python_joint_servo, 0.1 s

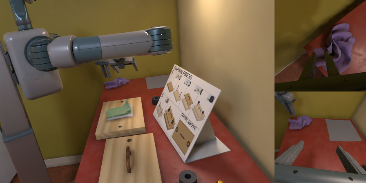R joints 90 37 -103 136 -149 54 -108, 546 17 217, 52 59 -62, 75 -66 0, 109. L joints 85 65 -102 106 71 -72 76, 596 455 77, 19 12 -97, 51 -86 -1, 28. Torso joints 749. Base. Camera -67 -1121 565, 47 81 -36, 83 -54 -14
right.servo_j([1.573, 0.637, -1.802, 2.368, -2.597, 0.945, -1.887])
right.gripper.move(0.109)
left.servo_j([1.489, 1.136, -1.773, 1.842, 1.231, -1.254, 1.321])
left.gripper.move(0.028)
torso.move(0.749)
base.move(0.000, 0.000, 0.000)

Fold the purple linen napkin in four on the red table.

right.servo_j([1.573, 0.637, -1.803, 2.368, -2.598, 0.945, -1.887])
left.servo_j([1.470, 1.134, -1.802, 1.808, 1.219, -1.197, 1.316])
